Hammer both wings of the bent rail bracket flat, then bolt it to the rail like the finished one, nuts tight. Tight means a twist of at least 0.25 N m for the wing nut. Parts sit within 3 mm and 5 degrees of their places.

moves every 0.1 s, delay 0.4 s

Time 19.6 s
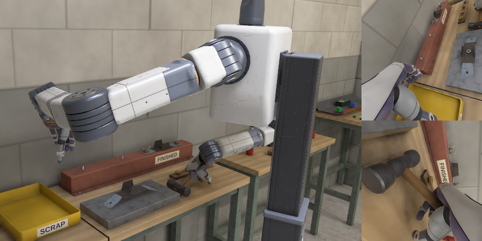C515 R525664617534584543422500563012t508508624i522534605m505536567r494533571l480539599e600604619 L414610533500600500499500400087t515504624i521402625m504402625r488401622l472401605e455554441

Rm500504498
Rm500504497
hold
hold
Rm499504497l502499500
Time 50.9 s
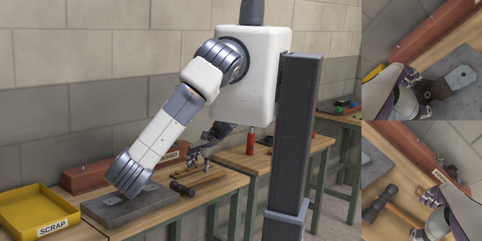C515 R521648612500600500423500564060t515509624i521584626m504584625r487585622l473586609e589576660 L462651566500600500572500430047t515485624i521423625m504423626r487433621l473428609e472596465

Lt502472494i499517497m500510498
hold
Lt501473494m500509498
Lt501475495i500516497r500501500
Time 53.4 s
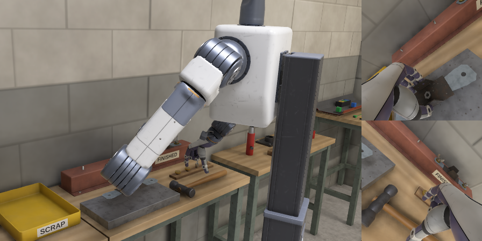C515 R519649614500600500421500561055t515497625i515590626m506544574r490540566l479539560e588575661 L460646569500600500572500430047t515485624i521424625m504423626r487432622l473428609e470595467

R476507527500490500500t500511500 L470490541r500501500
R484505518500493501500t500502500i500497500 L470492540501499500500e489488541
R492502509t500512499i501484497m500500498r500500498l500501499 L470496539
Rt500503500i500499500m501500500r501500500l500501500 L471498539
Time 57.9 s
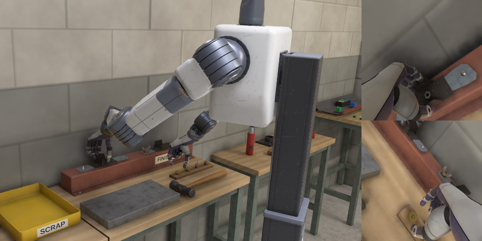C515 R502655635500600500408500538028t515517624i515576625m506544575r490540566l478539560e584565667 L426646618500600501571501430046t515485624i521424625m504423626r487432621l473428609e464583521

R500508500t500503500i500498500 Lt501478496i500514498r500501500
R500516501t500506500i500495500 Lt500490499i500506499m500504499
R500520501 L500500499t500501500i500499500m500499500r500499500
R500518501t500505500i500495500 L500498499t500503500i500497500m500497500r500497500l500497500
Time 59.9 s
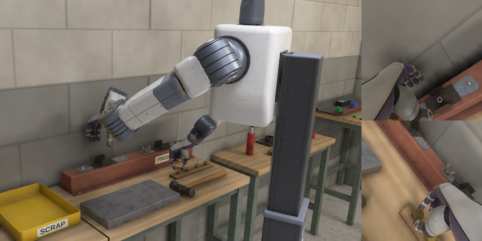C515 R502658635500600500408500538010t515529624i515563625m506544571r490540562l479539556e584566667 L426628618500600501571501430064t515493624i521414626m504414626r487414622l472412609e459578519

Rm500500497r500501497l500501498
R494496500 L499499493500502500500
R484491500m500500497l500501498 L498496481500505500500e490499478
R472485499 L496494467500508500500
R461481498m500501498r499501499l500501499 L494492456500511500500
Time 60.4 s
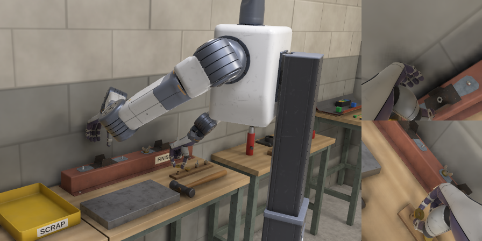C515 R502657635500600500408500538010t515529624i515563625m506544567r490540559l479540554e584566667 L426628618500600501571501430064t515493624i521414626m504414626r487414622l472412609e459578519

R455478498e470506500 L494491449500513499500
R453477498 L494490448500514499500
R453479499r500502499 L495489449500514499500
R451482499 L495489448499515500500
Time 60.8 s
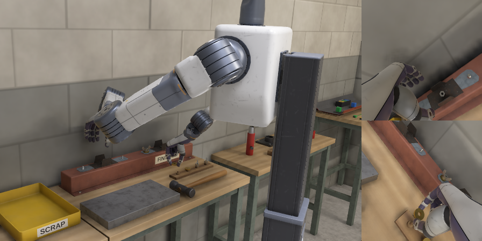C515 R496653636500600500408500538010t515529624i515563625m506544564r490541557l479541552e581567667 L425626612499600501566501425064t515492624i521414626m504414626r487414622l472412609e455578511

R450487499 L494489448499515500500
R449492498 L494490448500514499500e499482451
R450497498 L493490448500514499500
R452502498e460506486 L494490448500514499500
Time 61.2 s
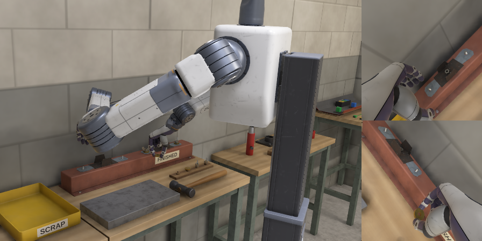C515 R477645635500600500408500538010t515529624i515563625m506545563r490542556l478542551e568570667 L422622591500600501551501414064t515492624i521414626m504414626r487414622l472412609e451577489

R459507499 L494490449500514499500
R468511499 L494490448500514500500
R480511499 L495490448500514500500
L495490449499514500500
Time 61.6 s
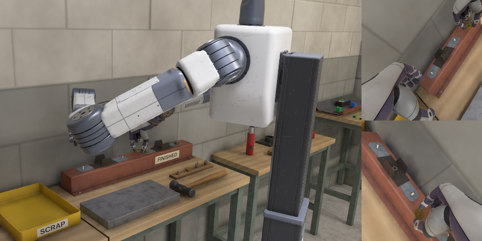C515 R454641636500600500408500538010t515529624i515563625m506545563r490543556l478542551e548574662 L418618567500600500530500405064t515492624i521414626m504414626r487414622l472412609e450569464

L495491454499512499500
R501500501 L496492464500510499500
L498496478500507500500
L499498490
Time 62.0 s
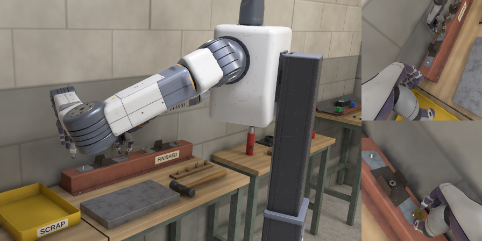C515 R443645636500600500408500538010t515529624i515563625m506545563r490543556l478542551e540576658 L415613546500600500511500401064t515492624i521414626m504414626r487414622l472412609e454562448

hold
hold
hold
R500502499
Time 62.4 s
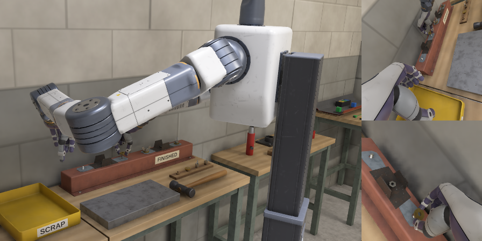C515 R443645636500600500408500538010t515529624i515563625m506545563r490543556l478542551e540576658 L414611534500600500499500400064t515492624i521414626m504414626r487414622l472412609e456560443

R500505499
R500506499
R500506500
R500506500
hold
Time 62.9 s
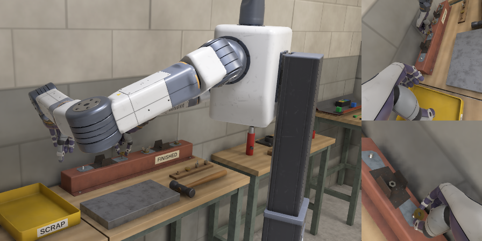C515 R443645636500600500408500538010t515529624i515563625m506545563r490543556l478542551e540577658 L413611533500600500499500400064t515492624i521414626m504414626r487414622l472412609e457560442

R500502500
hold
hold
hold
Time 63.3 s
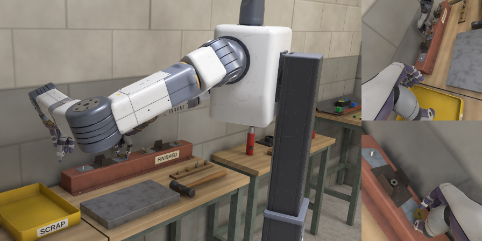C515 R443648635500600500408500538010t515529624i515563625m506545563r490543556l478542551e540578657 L413611533500600500499500400064t515492624i521414626m504414626r487414622l472412609e457560442

Rt500505499i501494499
R500499500t500499500i500499500
R500498500t500498500i500502500
R500496500t500496500i500504500
R500486500t500490500i500511499m500500502r500499502l500499501
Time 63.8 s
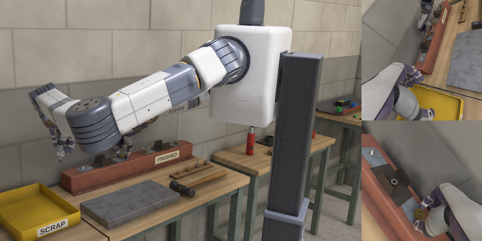C515 R443648636500600500408500538010t515529624i515563625m506545563r490543556l478542551e540578657 L413611533500600500499500400064t515492624i521414626m504414626r487414622l472412609e457560442

R504476501t500489500i500512499m500501504r500497503l500499504
R519473504t500493500i500509500m500498507r500499505l500499503 L500500500
R536479507i500503500m500498508r500499503l501499505
R550491509m500498507r500501505l501499504e541485521
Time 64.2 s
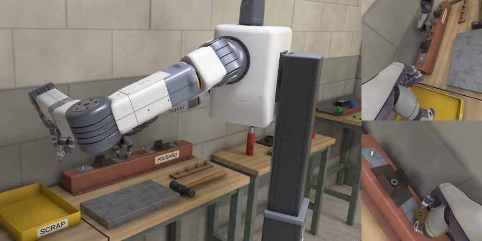C515 R443648635500600500408500538014t515527624i515566626m506545563r490543556l478542551e540578657 L413611533500600500499500400064t515492624i521414626m504414626r487414622l472412609e457560442

R555500510m500500504r500499505l500500503e545484519
R556507510r500499505l500500502e546485516
R555510510e545484513
R553513510m500500501
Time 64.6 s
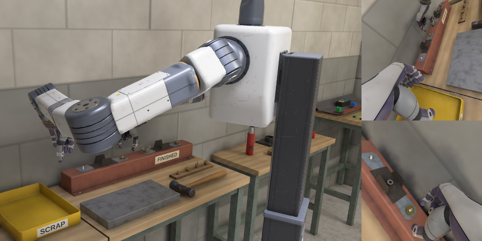C515 R450638637500600500408500538028t515517624i515577625m506544570r490541560l478540555e547573662 L413611533500600500499500400064t515492624i521414626m504414626r487414622l472412609e457560442

R553515510l501500501
R552518509
R552521509l500499501
R551522510
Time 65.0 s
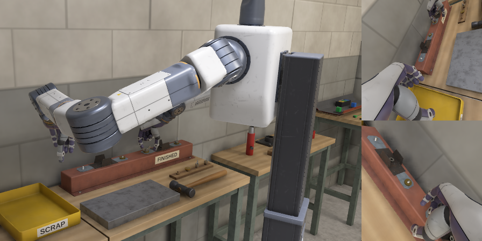C515 R475640640499600500408499538028t515517624i515577625m506543574r490540566l478540559e570565669 L413611533500600500499500400064t515492624i521414626m504414626r487414622l472412609e457560442

R549522509
R542519507
R531514505
R516508503l501500500
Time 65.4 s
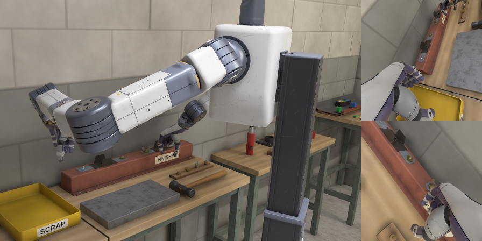C515 R494647643500600500408500538028t515517624i515577625m506543574r490540566l479539559e582561669 L413611533500600500499500400064t515492624i521414626m504414626r487414622l472412609e457560442

R506503502
hold
hold
hold
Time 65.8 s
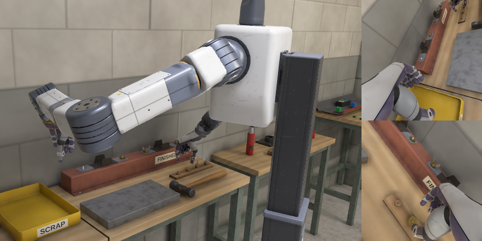C515 R511654645500600500408500538028t515517624i515577625m506543574r490540566l478539560e591555669 L413611533500600500499500400064t515492624i521414626m504414626r487414622l472412609e457560442

R500508500t500505500i500496500
R500516500
R500521501i500496500
R499518501t500503500i500496500
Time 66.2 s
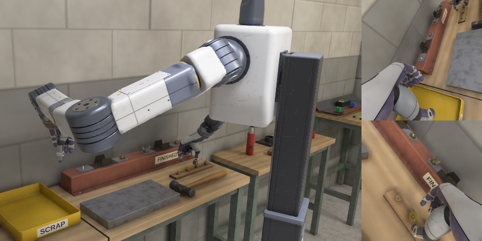C515 R512655646500600500408500538028t515517624i515577625m506543574r490540566l479539560e592555669 L413611533500600500499500400064t515492624i521414626m504414626r487414622l472412609e457560442

R499511501t500503500i500496500
R500504500t500503500
Rt500503500i500496500
Rt500503500
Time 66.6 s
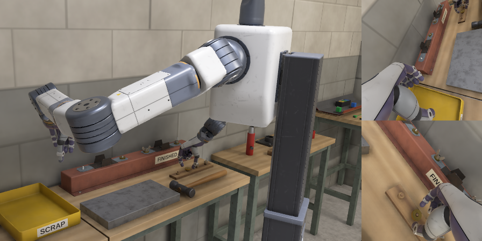C515 R512661646500600500408500538021t515522624i515573625m506543574r490540566l479539560e591558668 L413611533500600500499500400064t515492624i521414626m504414626r487414622l472412609e457560442

Rt500503500i500496500
Rt500503500i500496500
Rt500504500i500496500
R500499500i500496500
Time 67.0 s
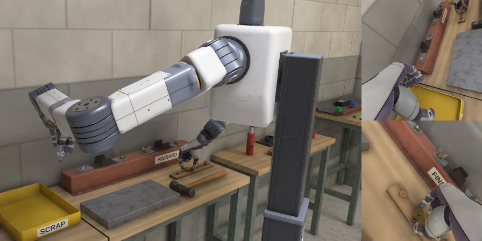C515 R512663646500600500408500538016t515525624i515568625m506543574r490540566l479539560e590561667 L413611533500600500499500400064t515492624i521414626m504414626r487414622l472412609e457560442

R500494500t500501500i500499500
R500489500t500504499i500495499m500500499r500500499l500500499
R500484500t501508497i501491497m500500497r500500497l500500497
R500484501t501510497i502490497l501500497
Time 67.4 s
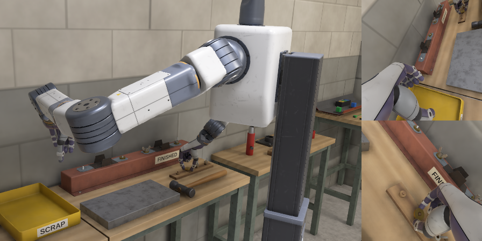C515 R512663646500600500408500538011t515528624i515565625m506543574r490540566l479539560e590560667 L413611533500600500499500400064t515492624i521414626m504414626r487414622l472412609e457560442

R500489501t501511497i502489497m500500497r500500497
Rm500500497r500500497l501501497
Rm500500497
Ri501490497m500500497r500500497
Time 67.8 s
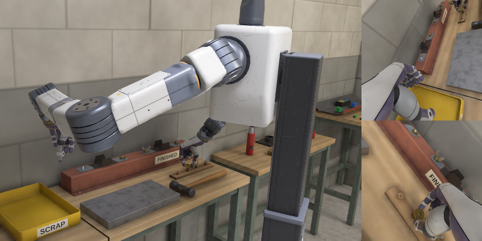C515 R512658646500600500408500538010t515529624i515563625m506543573r490540564l479539558e591558668 L413611533500600500499500400064t515492624i521414626m504414626r487414622l472412609e457560442

Rm500500497r500500497l500500498
R493498496
R481494491m500500497r500501497l500500498
R468489485e481513500
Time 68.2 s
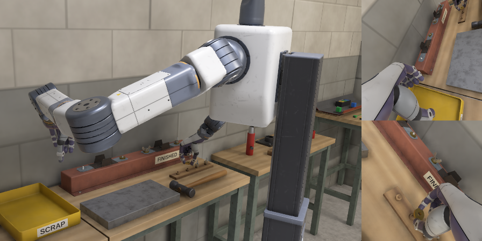C515 R512656646500600500408500538010t515529624i516563625m507544569r490540561l479540555e592556669 L413611533500600500499500400064t515492624i521414626m504414626r487414622l472412609e457560442

R458486480m500500497l500501499
R452484478
R450483476m500501498r499501499l500501499
R450483476
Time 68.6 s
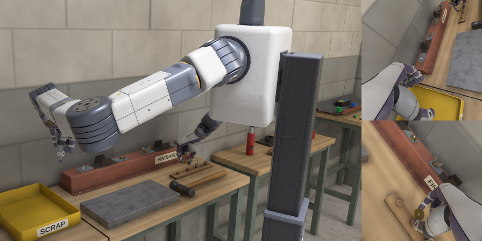C515 R508655644500600500408500538010t515529624i515563625m507544566r491540558l479540553e590558669 L414611533500600500499500400064t515492624i521414626m504414626r487414622l472412609e457560442

R450484476
R450484477r500502499l500501499e456519489
R450486477e454516487
R450488476e453515484
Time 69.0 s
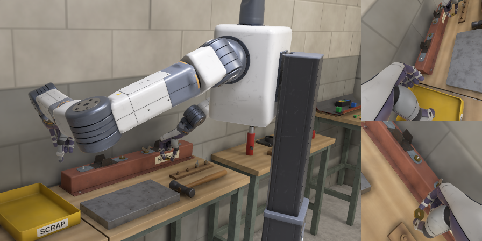C515 R488649636500600500408500538010t515529624i515563625m507544563r490541557l479541552e578566668 L413611533500600500499500400064t515492624i521414626m504414626r487414622l472412609e457560442

R449490476
R449491476
R449493476
R449495476
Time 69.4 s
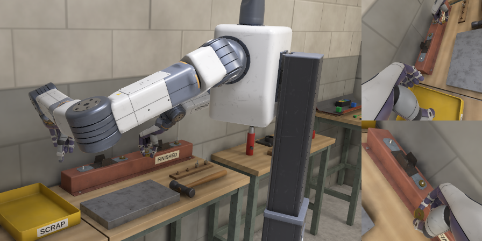C515 R467643627500600500408500538010t515529624i515563625m507545563r490543556l478542551e560574664 L413611533500600500499500400064t515492624i521414626m504414626r487414622l472412609e457560442

R449497476e454503471
R449498476
R448498475
R451501476
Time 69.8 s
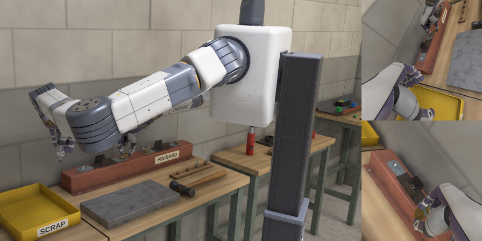C515 R446639618500600500408500538010t515529624i515563625m507545563r490543556l478542550e541580655 L413611533500600500499500400064t515492624i521414626m504414626r487414622l472412609e457560442

R454506478
R461512482
R471516487
R483515492
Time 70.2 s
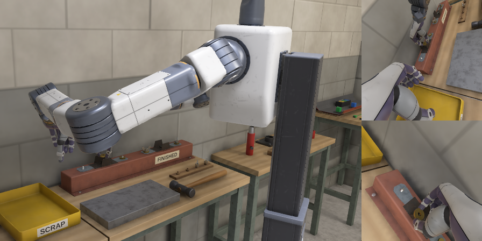C515 R425639609500600500408500538010t515529624i515563625m507545563r490543556l478542550e522581643 L413611533500600500499500400064t515492624i521414626m504414626r487414622l472412609e457560442

R493509498
R499503500
hold
hold
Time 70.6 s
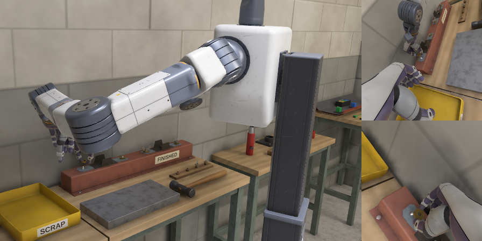C515 R409644602500600500408500538010t515529624i515563625m507545563r490543556l478542550e507580626 L413611533500600500499500400064t515492624i521414626m504414626r487414622l472412609e457560442

hold
R500502500
R500505500
R501506500
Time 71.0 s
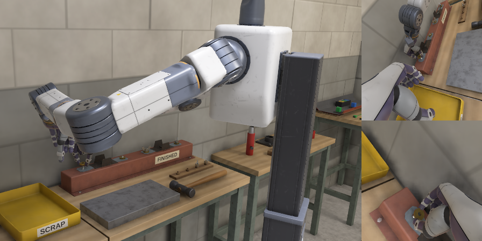C515 R409645602500600500408500538010t515529624i515563625m507545563r490543556l478542550e507580625 L413611533500600500499500400064t515492624i521414626m504414626r487414622l472412609e457560442

R501506500
R500506500
R500505500
hold
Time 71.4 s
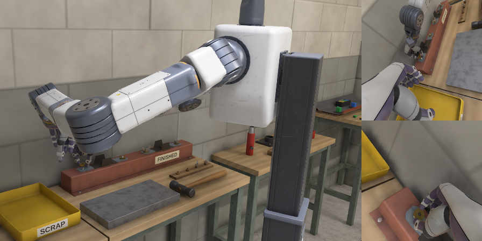C515 R409646602500600500408500538010t515529624i515563625m507545563r490543556l478542550e507581625 L413611533500600500499500400064t515492624i521414626m504414626r487414622l472412609e457560442

R500501500
hold
hold
R500500500t500506499i501494499
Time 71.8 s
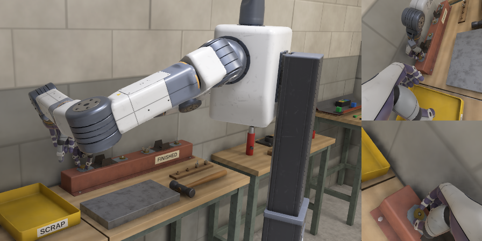C515 R409648602500600500408500538010t515529624i515563625m507545563r490543556l478542550e507581624 L413611533500600500499500400064t515492624i521414626m504414626r487414622l472412609e457560442

R500499500t500501500i500499500
R500498500t500498500i500502500
R500496500t500496500i500504500e498496503
R500486500t500492500i500508500m500500502r500499501l500499501
R503476502i500508500m500499506r500499502l501497503
R516473510r500498506l500499504
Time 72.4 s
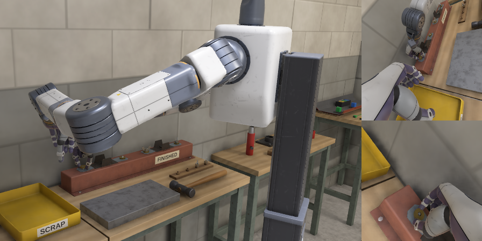C515 R409648602500600500408500538012t515528624i515564625m507545563r490543556l478542550e507581624 L413611533500600500499500400064t515492624i521414626m504414626r487414622l472412609e457560442

R531477518500501500500m500500506r500499504l501498504
R543487525500502500500m500500506r500499506l500499505
R547497527r500499505e538502541
R550503528500502499500l500500503e541501539
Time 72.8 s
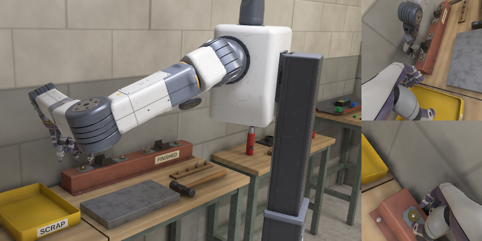C515 R410642602500600500408500538022t515521624i515572625m507544566r490542557l478540552e508579627 L413611533500600500499500400064t515492624i521414626m504414626r487414622l472412609e457560442

R550503529500502499500l501500502e543499536
R549503528m499500501r500500501e545498532
R549503528500502499500e545495530
R549504528m500500501e545492528
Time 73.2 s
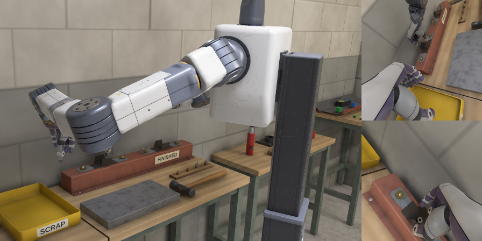C515 R427637612499600500408499540024t515520624i515573625m507544573r490540564l478539558e520580642 L414611533500600500499500400064t515492624i521414626m504414626r487414622l472412609e457560442

R549505528499502500500e547489526
R549505528499502500500
R549506528
R548506528500502499500
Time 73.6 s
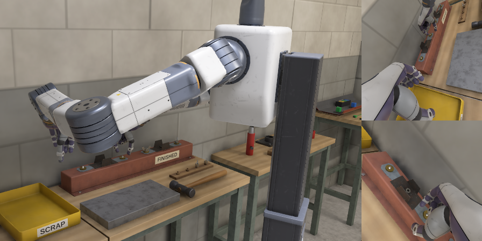C515 R448638622499600500410499543024t515520624i515573625m506544574r490540566l479539559e538579655 L413611533500600500499500400064t515492624i521414626m504414626r487414622l472412609e457560442

R548507528
R548508528500502500500
R548509527
R548510527500502500500
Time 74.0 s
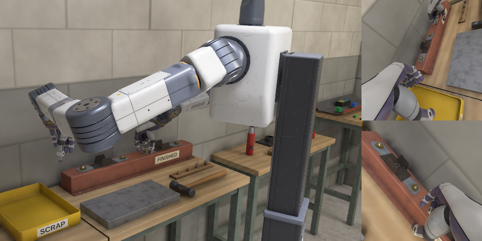C515 R468640633499600500411500545024t515520624i515574625m507544574r490540566l479539559e558574664 L413611533500600500499500400064t515492624i521414626m504414626r487414622l472412609e457560442

R549511528
R548511528500502499500
R548511528
R548511527500502500500
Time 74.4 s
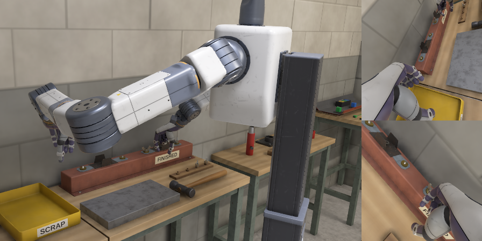C515 R488643643499600500412499547024t515520624i515574625m507544574r490540566l479539559e577565668 L413611533500600500499500400064t515492624i521414626m504414626r487414622l472412609e457560442

R548512527500502500500
R547512527500502500500
R546511527
R539509523500501500500
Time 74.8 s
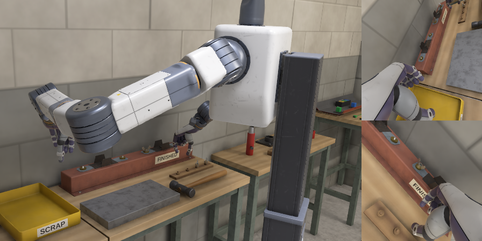C515 R508648654500600500413500549024t515520624i515574625m507544574r490540566l479539559e590553670 L413611533500600500499500400064t515492624i521414626m504414626r487414622l472412609e457560442

R529507516
R516504508500501500500
hold
hold
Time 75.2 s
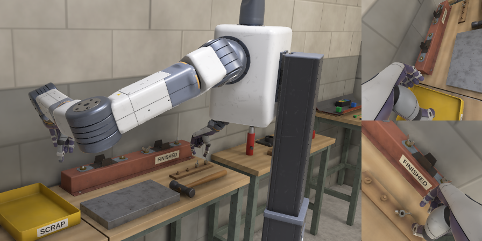C515 R528652664500600500414500551024t515520624i515574625m507544574r490540566l479539559e598541670 L413611533500600500499500400064t515492624i521414626m504414626r487414622l472412609e457560442

hold
hold
hold
R499500500
hold
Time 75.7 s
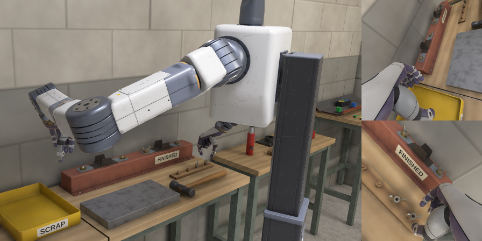C515 R534654667499600500414499552024t515520624i515574625m507544574r490540566l479539559e599537670 L413611533500600500499500400064t515492624i521414626m504414626r487414622l472412609e457560442

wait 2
R500508501t500505500i499496500
R500516501
R500520500i500495500
R500518501t500504500i500495500
R500512500i500495500
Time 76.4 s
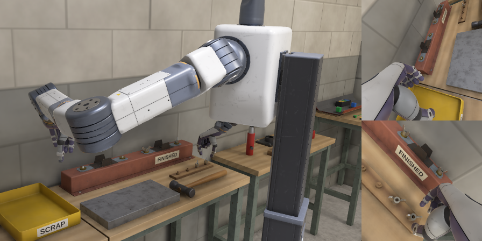C515 R533654667499600500414499552024t515520624i515573625m507544574r490540566l479539559e599538670 L413611533500600500499500400064t515492624i521414626m504414626r487414622l472412609e457560442

Rt500503500i500495500
R500500500t500504500i500495500
Ri501495500
Rt500504500i501495500
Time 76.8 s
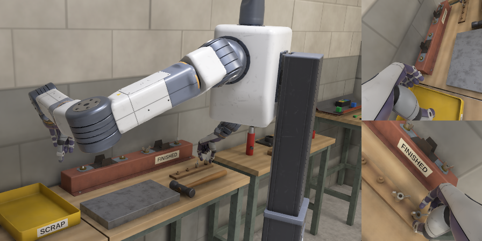C515 R533661667500600500414500552015t515525624i515568625m507544574r490540566l479539559e598544669 L413611533500600500499500400064t515492624i521414626m504414626r487414622l472412609e457560442

Rt500504500i501495500
Rt500504500i500495500
Rt500499500i500499500
Rt500504499i500495498m500500499r500500499
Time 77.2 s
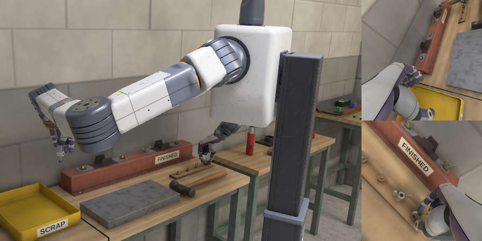C515 R533662667500600500414500552008t515529624i516562626m507544574r490540566l479539559e598545669 L413611533500600500499500400064t515492624i521414626m504414626r487414622l472412609e457560442

R500499500i501495498m500500497r500500497l500501498
R500494500t501507498i501494498l500500497
R500488500m500500497r500500497
R500485501m500500497r500500497l500500498
